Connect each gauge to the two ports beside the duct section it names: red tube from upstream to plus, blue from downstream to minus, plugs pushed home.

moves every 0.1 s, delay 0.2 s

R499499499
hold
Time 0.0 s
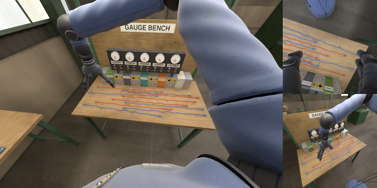C547 R429609370500600499401500485152t500408677i515590678m485590678e533492366

hold
hold
R499499498
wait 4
Rt500501500i500499500m500499500
R499500499t500509500i500491500m500491500e497497498
R499501499t500512500i500488500m500488500e497494497
R499500498t500511500i500489500m500489500
Rt500509499i500490499m500490499
Rt500507499i500489499m500489499
Rt500506500i500489500m500489500
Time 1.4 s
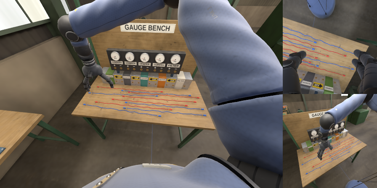C547 R429610370501600499401500485136t500420677i515579679m485579679e532490365

Rt500506500i500488500m500488500
Rt500507500i500488500m500488500
Rt500508500i500488500m500488500
R498498497t500508500i500488500m500488500
Rt500509500i500488499m500488499
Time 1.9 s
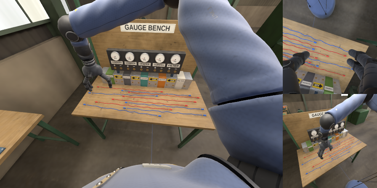C547 R429610370500600499401500485109t500430677i515562678m485562678e532490365

Rt500509500i500488495m500488495
Rt500509500i500488489m500488489
Rt500509500i500486483m500486483
Rt500509500i500489487m500489487
Rt500512493i500489492m500489492
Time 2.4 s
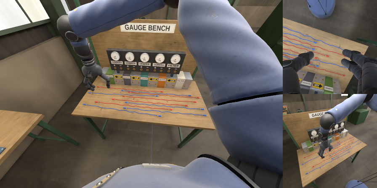C547 R428610370500600499401500485078t500442677i515543673m485543673e532490365

Rt500512489i500490498m500490498
Rt500512484i500494499m500494499
Rt500512487i500495500m500495500
R499500498t500510492i500495500m500495500e498500501
Rt500508497i500496500m500496500e497498502
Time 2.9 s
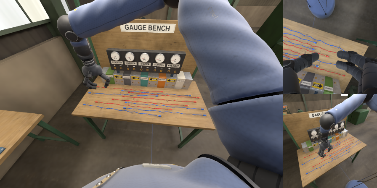C547 R428610370500600499401500485043t500460666i515526660m485526660e532490365

Rt500506500e497498504
R499500499t500505500e497497505
Re497496505
Rt500507497i500495498m500495498e496495505
Rt500501500i500499500m500499500e496495505
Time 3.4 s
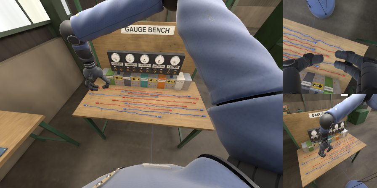C547 R428614370501600499401501485027t500473659i515522660m485522660e531493366

Rt500505498i500495498m500495498e496495505
Rt500500502i500502501m500502501e496495505
Rt500500501e496494505
R499499499e497495505
Re497496504
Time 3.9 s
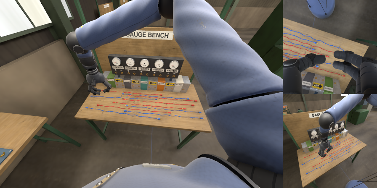C547 R428625370501600499401501485018t500478657i515519659m485519659e529499369

Re498497503
Re498498502
R499498499e499499502
hold
hold
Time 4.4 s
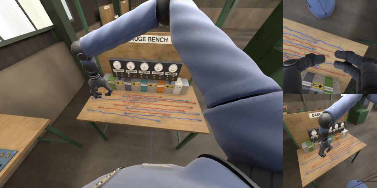C547 R428634370501600499401500485022t500477658i515521660m485521660e528504370

hold
hold
hold
hold
B502504499
B506512498
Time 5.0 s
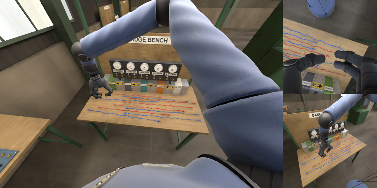C547 R428635370500600499401500485022t500477658i515521660m485521660e528505370

B512521496
B517529494
B521537492
R498500499 B524544491
B527550490
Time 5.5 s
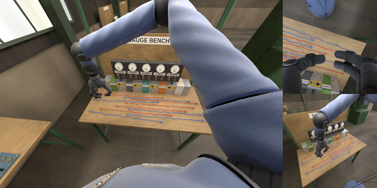C547 R427635370500600499401500485022t500477658i515521660m485521660e527505370

B530554489
B532557488
B534559488
B534559488
B533558489
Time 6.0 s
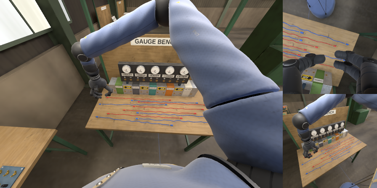C547 R428635370500600499401500485022t500477658i515521660m485521660e528505371

B531555489
B529552490
B525546491
B522540492
B518532493
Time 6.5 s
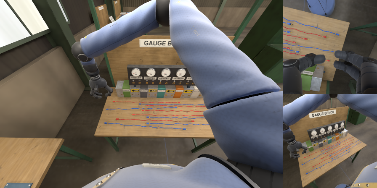C547 R429635369501600499401501485022t500477658i515521660m485521660e531505369

B513524495
B508515497
B504506499
hold
hold
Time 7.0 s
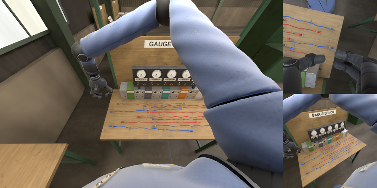C547 R429635369501600499401501485022t500477658i515521660m485521660e530505370

hold
hold
hold
hold
hold
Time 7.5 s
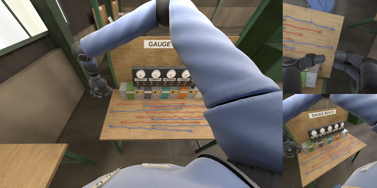C547 R428635370501600499401500485022t500477658i515521660m485521660e528505370

hold
R503500499
R508502501
R519506504
R530509506501501501500
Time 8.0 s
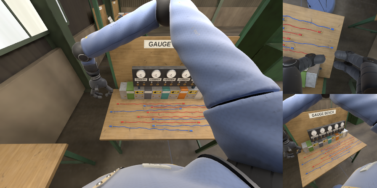C547 R429635370501600499401500485022t500477658i515521660m485521660e529505371

R542512508502501501500e540505508
R551514510502501501500e546505507
R554515511502501501500e550507506
R554517512502502501500e550510505
R553517512e550509503
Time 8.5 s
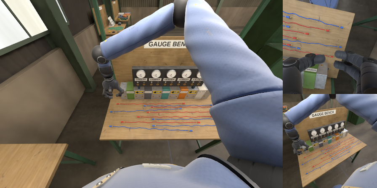C547 R453642376499600502401499487022t500477658i515521660m485521660e552507374

R553516511501501500500e551510501
R553516511502501500500e551511499
R554516511502501501500e552510496
R554516512502501501500e552510494
R555516512502502501500e551510491
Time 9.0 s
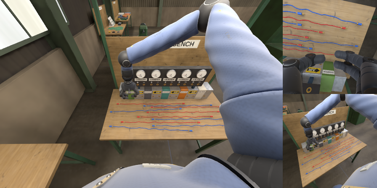C547 R479651382497600505401498489022t500477658i515521660m485521660e574512375

R554516512502502500500
R554515512502501500500
R553515512502501501500e550514486
R554517511502502501500e548513484
R554516511503502500500e547512482
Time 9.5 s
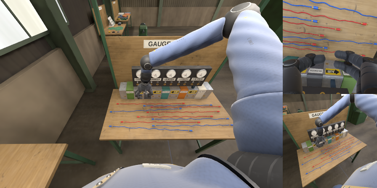C547 R509660389495600508400496491022t500477658i515521660m485521660e601516370

R554516511e547514480
R555516511502501500500e546514478
R555516512502502501500e545513476
R554516512502502501500e543513475
R554516512502501501500e541514474
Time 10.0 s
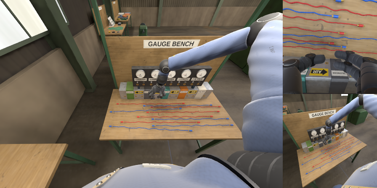C547 R539670396494599512400495493022t500477658i515521660m485521660e627523360

R553516511503501500500e538513474
R552515511503501500500e537521473
R552515512502502500500e543538467
R553515512502502501500e543541464
R553516511502502501500e537537465
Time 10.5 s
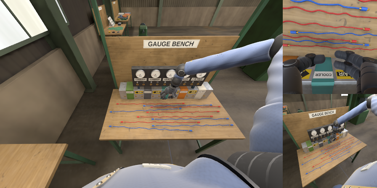C547 R571680405492599515400493496022t500477658i515521660m485521660e653534342

R550515511503501500500e531534468
R544517509502501500500
R537515510502501500500
R531515510
R528516509
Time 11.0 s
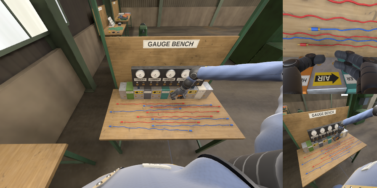C547 R594689410491598518400491498022t500477658i515521660m485521660e666548329

R527516508501501500500
R525515508
R522512507
R518510505502500500500
R511506503
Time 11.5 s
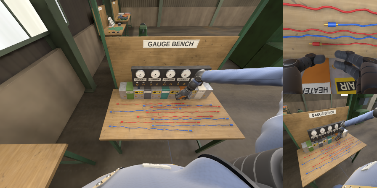C547 R611700416491598519400491498022t500477658i515521660m485521660e669553325

R505502501
R501500500
hold
hold
hold
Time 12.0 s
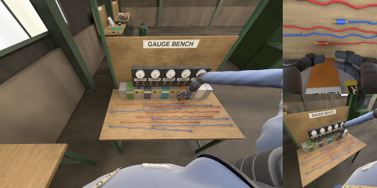C547 R614702418491598520400491498022t500477658i515521660m485521660e670555324

hold
hold
R499497499
hold
R499498499
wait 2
R499501499
R499505500
R498511500e493505509
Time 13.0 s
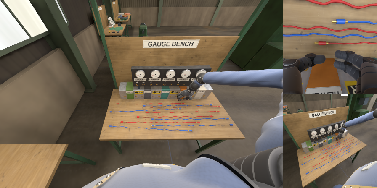C547 R614702418491598520400491498022t500477658i515521660m485521660e670555324

R498516501
R498517501500501500500
R500517499
R500514497
R499510494
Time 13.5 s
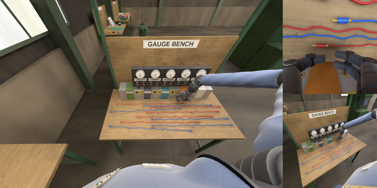C547 R614710418491598519400491499022t500477658i515521660m485521660e666558328

R499505489
R499501486
R499498484
R499498484
R499499484e504499495
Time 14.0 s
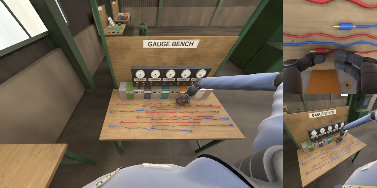C547 R614715414491598520400491499022t500477658i515521660m485521660e667560326

R500499484i500501500
R499498484
R500497484
R499492488
R499486492
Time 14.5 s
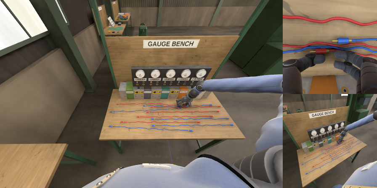C547 R614714407491598520400491499022t500477658i515522660m485521660e671559322

R499482496500503500500
R500482497499508499500
R500486494499515499500
R500492491499521499500e499500501
R501496489498525499500e497499505
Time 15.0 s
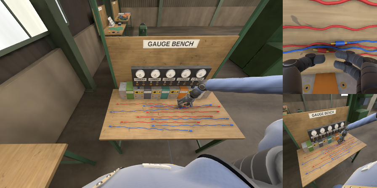C547 R614708403493598520400492505022t500477658i515522660m485521660e674557317

R501497489498526499500
R501497489498526499500
R501496489498526499500
R501496488498527500500
R501497489498527500500e494502508
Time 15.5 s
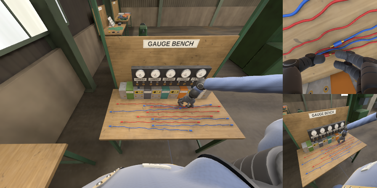C547 R616705398503598518412494548022t500477658i515522660m485521660e674556318

R501497491498526500500
R500498494498526500500
R500501499498526500500
R499502504498526500500
R499503507498527501500e487505517
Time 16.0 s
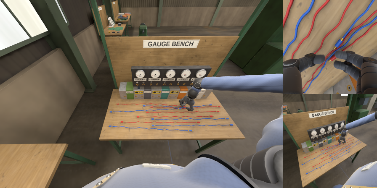C547 R617705393511599511446496584022t500477658i515522660m485521660e672558321

R499503508498527501500
R499503508498525501500
R499503507499523501500
R499501504499518500500
R499500502500511500500
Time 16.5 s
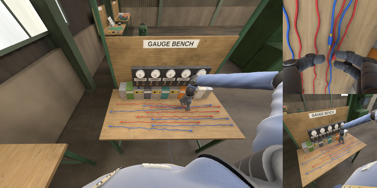C547 R617707397513599501493499600022t500477658i515522660m485521660e666561328

R499499501500505500500
hold
hold
hold
R501499501502500500500
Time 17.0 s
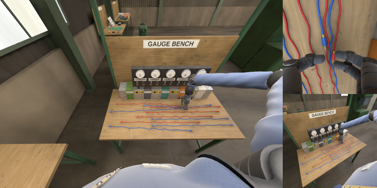C547 R617708398512599498512500599022t500477658i515522660m485521660e664563330

R503500503504501500500
R505504504505502499500
R505507505505503499500
R504508505504502499500e498502502
R501507506e496504504
R500503509e494505506
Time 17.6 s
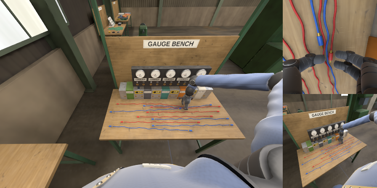C547 R619711401513599504515494599022t500477658i515522660m485521660e665564329

R501500511e493503508
R501498513
R501497512
R501494509
R499493504500499500500
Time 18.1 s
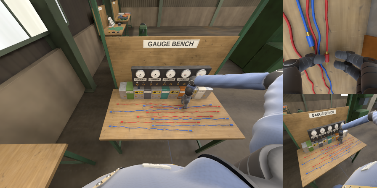C547 R620713406513599505515493599022t500477658i515522660m485521660e662564332

R495492498500496500500
R492491493499492500500
R492493492499492500500
R493496495499494500500
R496498497499496500500
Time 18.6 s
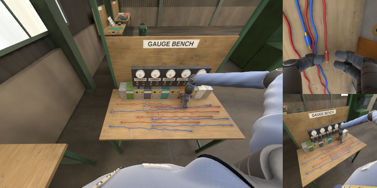C547 R619711408513599505509493599022t500477658i515522660m485521660e662563332

hold
hold
R499498499
hold
R498499498499500500500
R498500498497500500500
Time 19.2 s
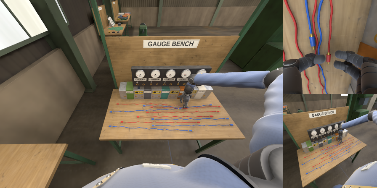C547 R617710407512599505503495600022t500477658i515522660m485521660e662563332

R498503498496500500500
R498506499497500500500
R498508498
R499508498t500504500i500496500m500497500
R500506499t500503499i500498499m500498499
